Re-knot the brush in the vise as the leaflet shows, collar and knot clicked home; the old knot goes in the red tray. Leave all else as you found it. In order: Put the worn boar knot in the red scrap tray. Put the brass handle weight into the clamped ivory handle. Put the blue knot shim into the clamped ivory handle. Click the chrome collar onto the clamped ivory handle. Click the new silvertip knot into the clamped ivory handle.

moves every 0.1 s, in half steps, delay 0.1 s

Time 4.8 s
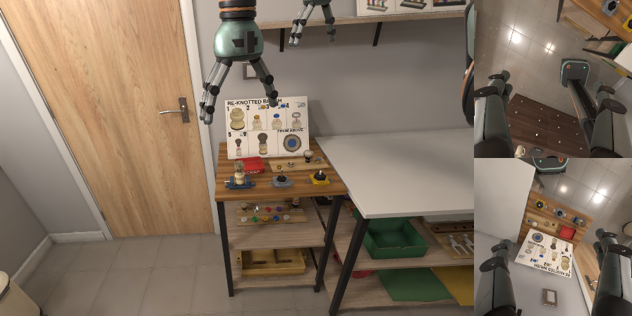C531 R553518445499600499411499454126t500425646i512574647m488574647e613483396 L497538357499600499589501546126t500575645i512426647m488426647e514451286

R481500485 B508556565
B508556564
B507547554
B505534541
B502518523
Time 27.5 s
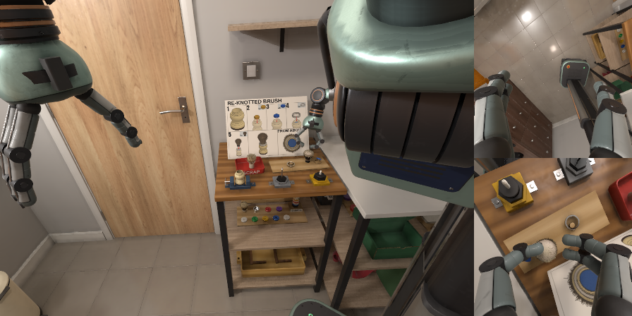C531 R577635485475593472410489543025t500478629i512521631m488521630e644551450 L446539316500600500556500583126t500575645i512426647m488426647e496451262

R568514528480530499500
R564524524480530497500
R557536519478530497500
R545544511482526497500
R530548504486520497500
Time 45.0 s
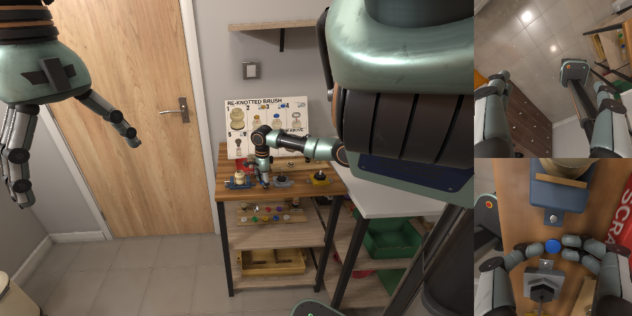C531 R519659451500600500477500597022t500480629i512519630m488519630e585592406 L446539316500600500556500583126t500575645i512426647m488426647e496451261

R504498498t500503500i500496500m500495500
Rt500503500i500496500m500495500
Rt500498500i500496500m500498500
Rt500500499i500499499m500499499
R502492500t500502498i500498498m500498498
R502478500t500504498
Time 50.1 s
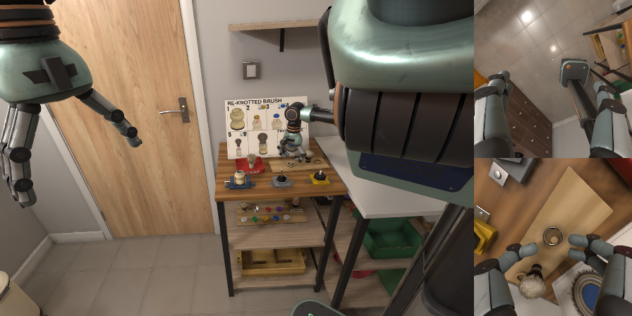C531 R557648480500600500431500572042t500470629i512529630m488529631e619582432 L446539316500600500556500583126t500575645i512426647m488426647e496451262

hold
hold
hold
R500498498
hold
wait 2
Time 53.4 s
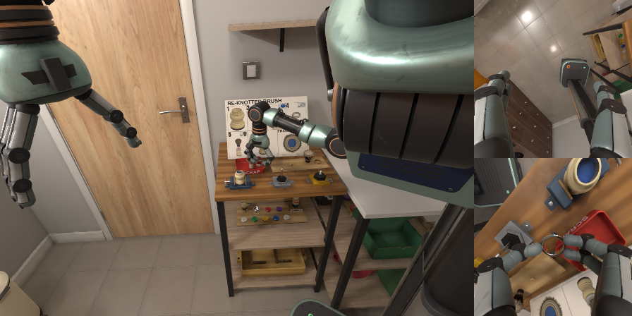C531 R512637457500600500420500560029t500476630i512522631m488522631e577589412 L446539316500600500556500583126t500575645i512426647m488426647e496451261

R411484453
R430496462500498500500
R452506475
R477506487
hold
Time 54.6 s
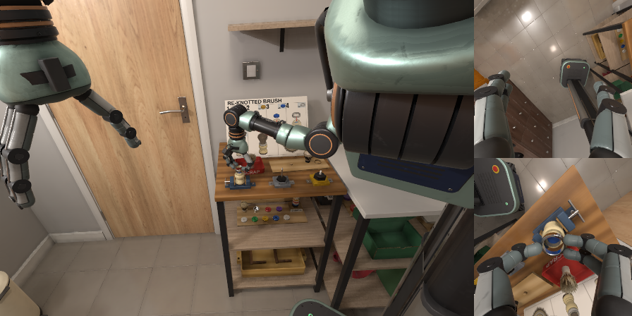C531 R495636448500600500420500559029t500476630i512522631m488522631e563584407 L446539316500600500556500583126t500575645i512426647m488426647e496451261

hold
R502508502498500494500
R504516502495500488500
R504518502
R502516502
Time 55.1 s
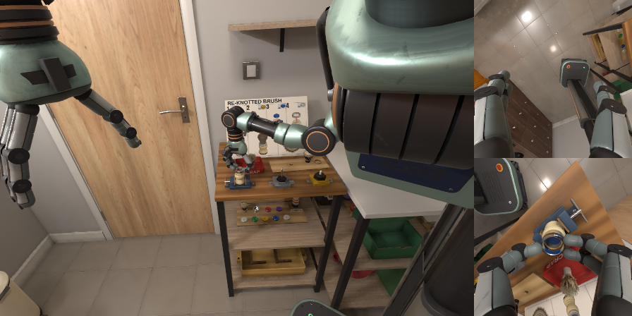C531 R495639449505600498420506559029t500476630i512522631m488522631e561582408 L446539316500600500556500583126t500575645i512426647m488426647e496451261

R502514500
R504514500
R504516500500500500500
R504520500
R504522502
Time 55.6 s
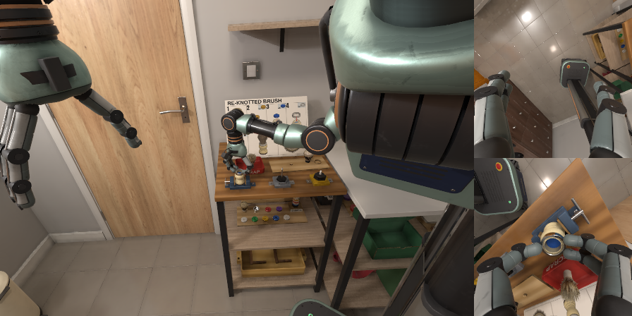C531 R495641449505600498420505559029t500476629i512522630m488522631e560582409 L447539315500600500556500583126t500575645i512426647m488426647e496451261

hold
hold
hold
R504506502
R504494502
R504494502
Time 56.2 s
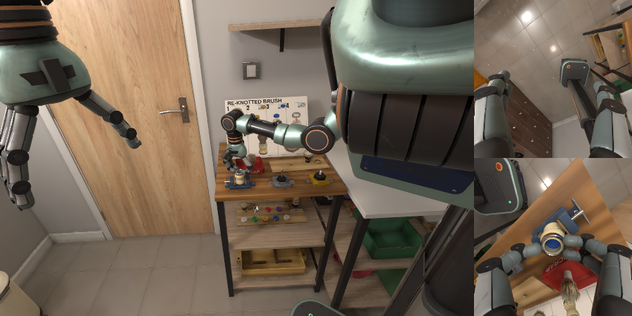C531 R495641449505600498420506559029t500475629i512522630m488522630e560582409 L446539315500600500556500583126t500575645i512426647m488426647e496451262

R504494500
hold
hold
R504496502t500515492i500487494m500487494
R504498502t500505497i500495498m500495498
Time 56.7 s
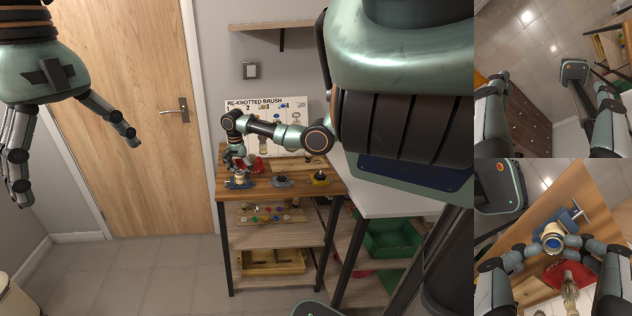C531 R495641449506600497420506559029t500476630i512522631m488522631e560582409 L446539316500600500556500583126t500575645i512426647m488426647e497451261

Rt500499500i500501500m500501500
R504494502
R506480502t500498500i500502500m500502500
R512464505t500496500i500503500m500503500
R539464514t500492500i500508500m500508500
R566472526500502502500t500489504i500514506m500514506
R590484537t500490506i500512506m500512506
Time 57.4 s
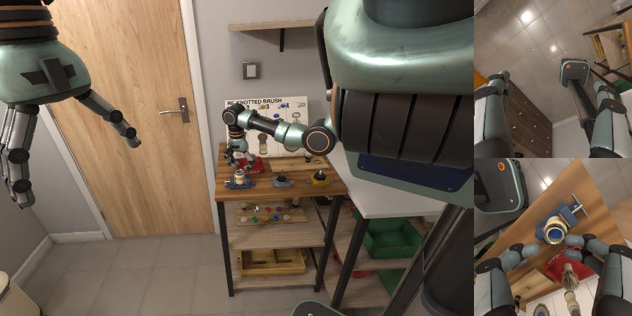C531 R499635450506600498420506560036t500472630i512525631m488525631e563583409 L446539316500600500556500583126t500575645i512426647m488426647e496451261

R603490544500502502500
R607494544500502502500
R609496546500504502500
R607498546
R605498544500502502500
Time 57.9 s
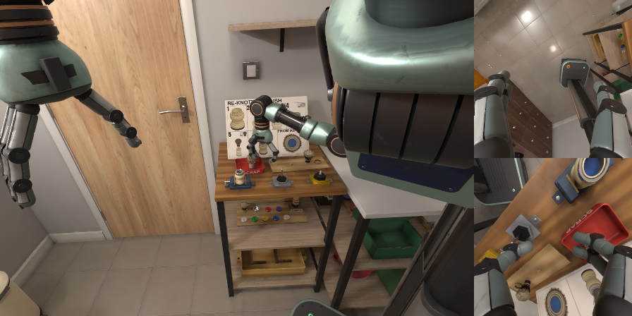C531 R527633462503600498421503562058t500462636i512537637m488537637e592589420 L446539316500600500556500583126t500575645i512426647m488426647e496451261

R607498544502502502500
R609498544502502502500
R609500544500502502500
R607500544500502502500
R607504544500502502500
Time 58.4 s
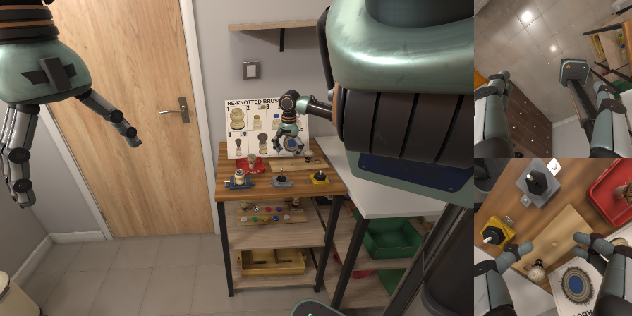C531 R552633473501600500422501563058t500462636i512537637m488537637e619582433 L446539316500600500556500583126t500575645i512426647m488426647e496451261

R601506542500502502500
R580512533500502502500
R555514523500502502500
R529510510
hold
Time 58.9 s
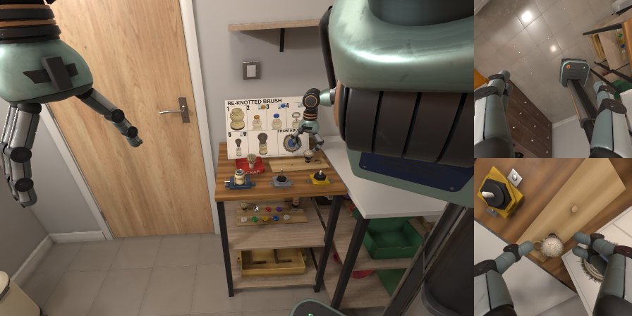C531 R574635482500600500423500564058t500462636i512537637m488537637e642560444 L447539316500600500556500583126t500575645i512426647m488426647e496451262

hold
hold
hold
hold
R502498498
R502498496
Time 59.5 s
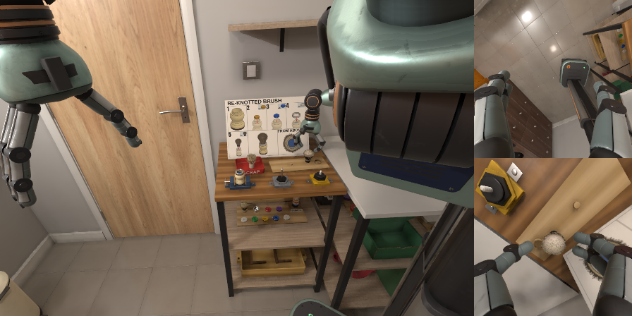C531 R575636483500600500423500564058t500462636i512537637m488537637e643559445 L446539316500600500556500583126t500575645i512426647m488426647e496451262

hold
hold
hold
R513502515
R524510529
R521528525
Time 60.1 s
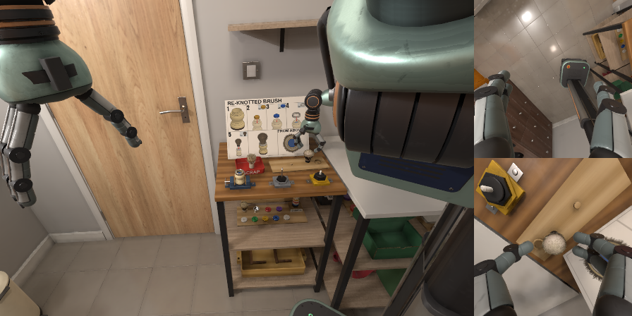C531 R576636483500600500423500564058t500462636i512537637m488537637e643558445 L446539316500600500556500583126t500575645i512426647m488426647e496451262

R509546510t500502498i500496494m500496494
R502552500t500506493i500495493m500495493
R500550496t500505494i500495494m500495494
R502542496i500497498m500497498
R502532498i500495500m500495500
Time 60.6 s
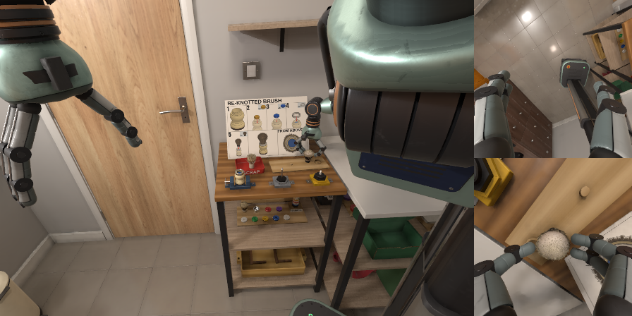C531 R578647487500600499423500564048t500467631i512532631m488532631e639566440 L446539316500600500556500583126t500575645i512426647m488426647e496451262

R502516500i500495500m500495500
R502506498t500502500i500495500m500495500
Rt500503500i500495500m500495500
Rt500503500i500495500m500495500
Rt500506500i500495500m500495500
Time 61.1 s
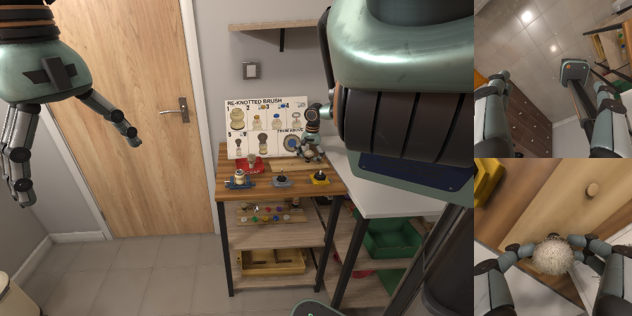C531 R579652487500600500423500564040t500469629i512526631m488526631e637570438 L446539316500600500556500583126t500575645i512426647m488426647e496451262

Ri500495500m500495500
Rt500505500i500495500m500495500
Rt500504500i500495500m500495500
Rt500499500i500498500m500495500
Rt500502499i500497499m500497499
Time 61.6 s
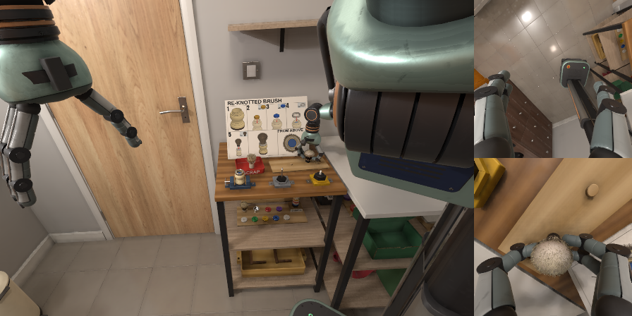C531 R578652487500600500423500564028t500475630i512520631m488519631e637570438 L446539316500600500556500583126t500575645i512426647m488426647e496451262

Rt500510495i500492496m500492496
Rt500518491i500487493m500488493
Rt500518490i500486492m500487492
R500498500t500518491i500484492m500485492
R500496500t500516493m500485493
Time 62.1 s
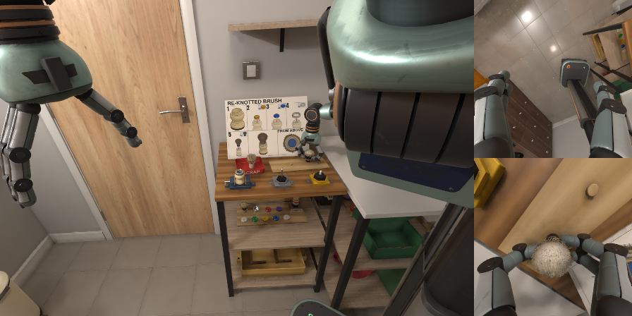C531 R579652487500600500423500564021t500479627i512517629m488517630e637570438 L446539316500600500556500583126t500575645i512426647m488426647e496451262

R500484498
R498470496i500486494
R477464487
R451464477t500516493i500485494m500486494
R424466464500502500500
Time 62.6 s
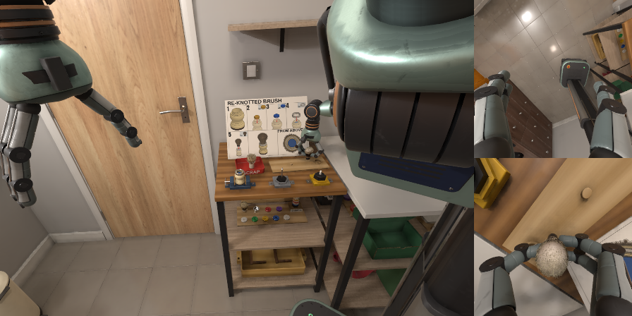C531 R575647485500600500423500564016t500481627i512514629m488514629e636570439 L447539316500600500556500583126t500575645i512426647m488426647e496451262

R411470457i500485493m500486493
R403472454
R401474454
R401476454
R403478454
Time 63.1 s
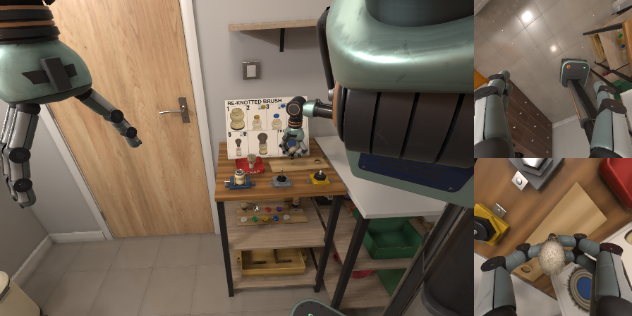C531 R554640476500600500424500565013t500483627i512513630m488512629e620582432 L446539316500600500556500583126t500575645i512426647m488426647e496451262

R405480455
R403480454
R405480453
R405480453500502500500
R403482454
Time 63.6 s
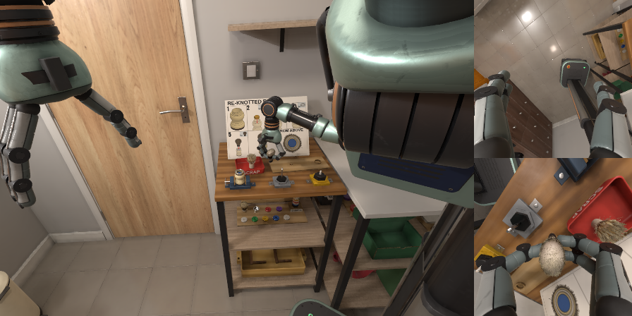C531 R528635464500600500424500565012t500483627i512513629m488512629e593590419 L446539316500600500556500583126t500575645i512426647m488426647e496451262

R401482454
R405486455t500515493i500484492m500485492
R409490457
R428498466
R453506477
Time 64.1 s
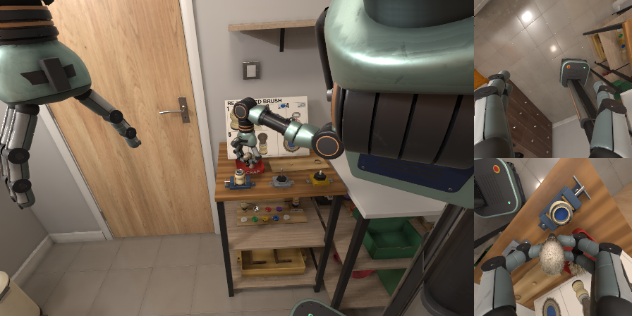C531 R500631451500600500425501566011t500483627i512512630m488511630e565585408 L446539316500600500556500583126t500575645i512426647m488426647e496451261

R477506489
R494502496
hold
hold
hold
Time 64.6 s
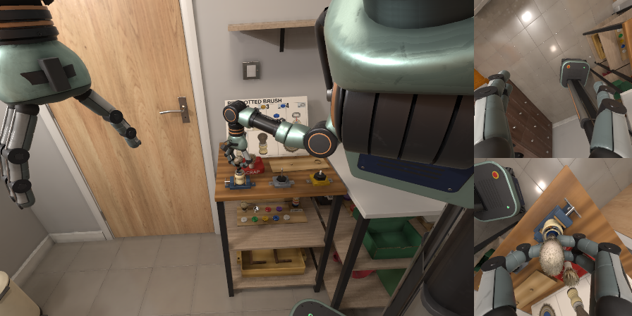C531 R495633449500600500425500566011t500483627i512512630m488511630e562583407 L446539316500600500556500583126t500575645i512426647m488426647e496451261

hold
hold
R504498504
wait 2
Rt500515493i500485490
hold
R502504500502500502500
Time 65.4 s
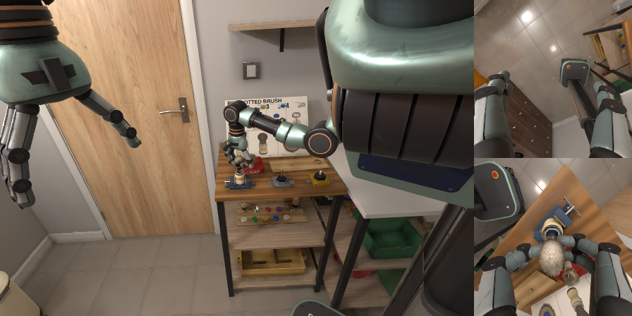C531 R495633449500600500425500566011t500483627i512512630m488511630e562583407 L446539316500600500556500583126t500575645i512426647m488426647e496451261

R502514498502500504500
R504520496502500504500
R504518498
R504514500
hold
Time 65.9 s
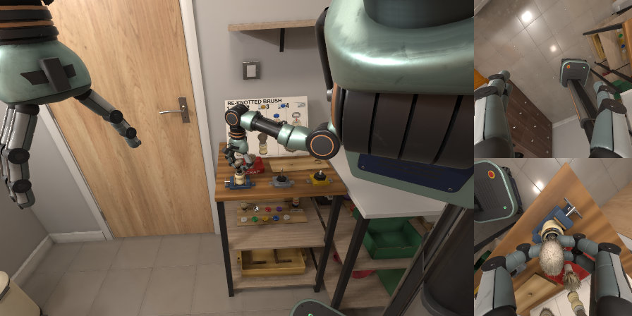C531 R495636449498600501425498566011t500483627i512512630m488511630e564584406 L446539316500600500556500583126t500575645i512426647m488426647e496451261

R502500500
hold
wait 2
R502504500
R502512500
R502516500
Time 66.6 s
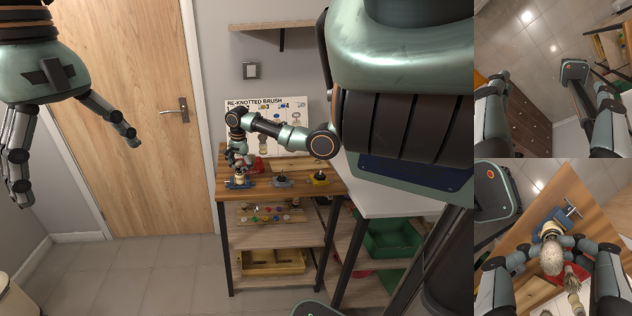C531 R495638449498600501425498566011t500483627i512512630m488511630e564584406 L446539316500600500556500583126t500575645i512426647m488426647e496451261

R502516500
R504522500
R504526500t500515495
R504526500t500516492i500486493m500487493
hold
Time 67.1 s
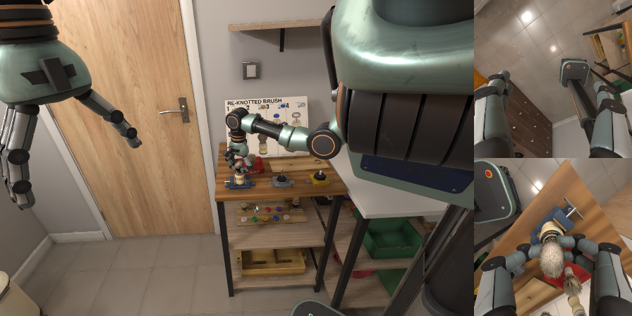C531 R495639449497600502425497566010t500484626i512511628m488510628e564584407 L447539315500600500556500583126t500575645i512426647m488426647e496451262

hold
R504506500
R504490500t500515494i500487494
R502490500
R502492500
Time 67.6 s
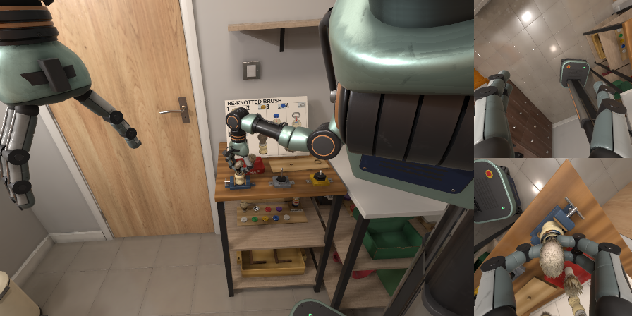C531 R495639449498600501425498566010t500484626i512512630m488511630e564585406 L446539316500600500556500583126t500575645i512426647m488426647e496451262

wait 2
Rt500512494i500488494m500489494
R500496500t500504498i500495498m500496498
Rt500499500i500501500m500501500
Rt500498500i500502500m500502500
R502498500t500498499i500503499m500503499
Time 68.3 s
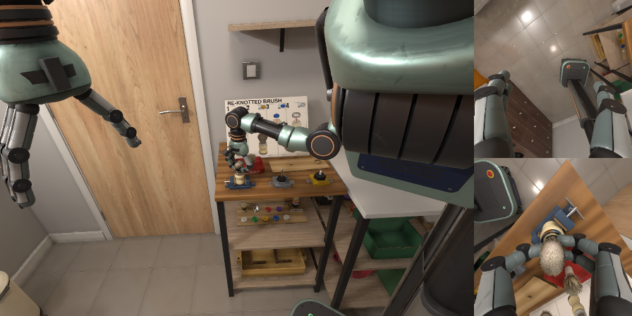C531 R495638449498600501425498566014t500482628i512513631m488513631e564585406 L446539316500600500556500583126t500575645i512426647m488426647e497451261

Rt500497500i500503499m500503499
Rt500490501i500513499m500514499
Rt500482505i500523503m500524503
Rt500479511i500520507m500521507
Rt500489508i500513507m500513507
Rt500497504i500505505m500505505
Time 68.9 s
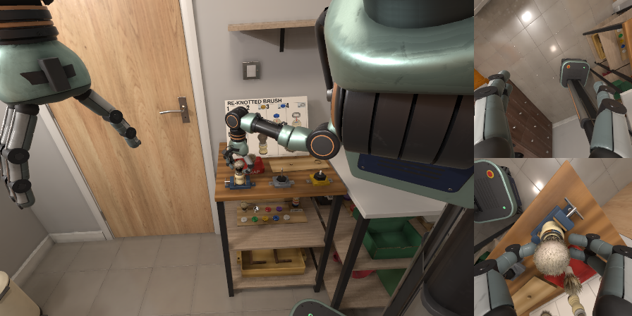C531 R495638449498600501425498566051t500465633i512533634m488533634e564585406 L446539316500600500556500583126t500575645i512426647m488426647e496451261

hold
hold
hold
hold
R502496500t500498503i500503504m500503504
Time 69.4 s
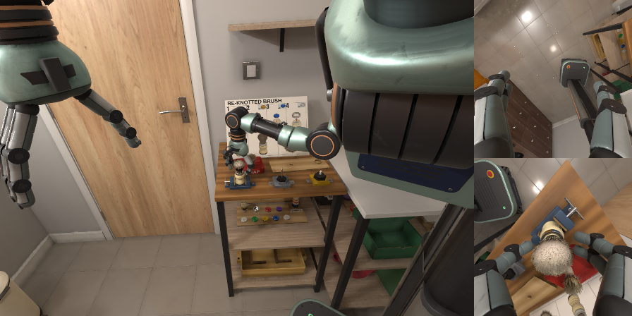C531 R495638449498600501425498566059t500462637i512538639m488538638e564585406 L446539316500600500556500583126t500575645i512426647m488426647e496451261

R502480500500500498500t500497504
R502460500498500496500
R502438500
R502428498498500502500
R504420492499500514500t500499500
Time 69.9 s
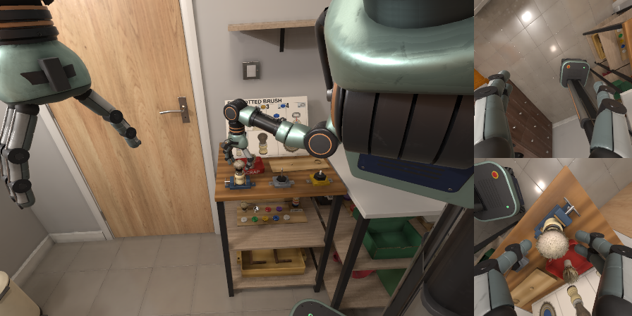C531 R495629449500600500425499566066t500458641i512541642m488541642e562584407 L446539316500600500556500583126t500575645i512426647m488426647e496451261

R507420484499500524500
R509428481500500526500
R507440486499500522500
R504466492499500512500
hold
